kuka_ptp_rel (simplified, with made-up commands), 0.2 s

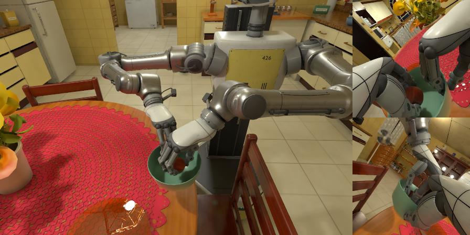R joints -14 84 20 130 -107 37 -161, 482 -324 132, 41 17 -90, 82 35 44, 0, tips 17 42 133, 24 59 135, 9 56 135, -11 59 131. L joints 95 13 -68 75 -107 50 -155, 553 -304 146, 10 -17 -98, -47 86 -20, 36, tips 14 -23 134, 25 -74 136, 7 -76 135, -11 -69 131. Torso joints 543. Camera 909 -280 564, -80 -5 -59, -5 100 -2

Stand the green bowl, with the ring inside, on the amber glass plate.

R: GRIP(0.5)
L: PTP_REL {A1 0.54, A2 0.22, A3 0.35, A4 0.05, A5 0.55, A6 0.45, A7 -0.11}
L: GRIP(37.0)
L: SET_index({index_x 0.2, index_y -1.0, index_z 0.2})
L: SET_ring({ring_x 0.0, ring_y -0.9, ring_z -0.7})
